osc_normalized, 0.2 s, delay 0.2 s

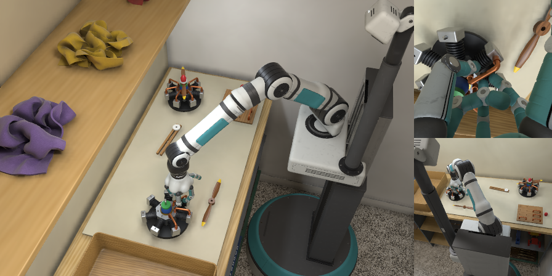R 540 420 116, 1 3 -100, -76 65 2, 21, tips 0 -19 147, 110 -36 130, 10 15 147, -10 15 147, 20 7 93. Base. Camera 178 1287 1487, 19 -65 -74, -96 -28 0

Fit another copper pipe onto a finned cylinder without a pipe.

[-0.009, -0.004, 0.104, 0.000, 0.000, 0.000, 0.74, 0.000, 0.000, 0.000, 0.000, 0.000, 0.000, 0.000, 0.000, 0.000, 0.000, 0.000, 0.000, 0.000, 0.000, 0.000, 0.000, 0.000, 0.000]
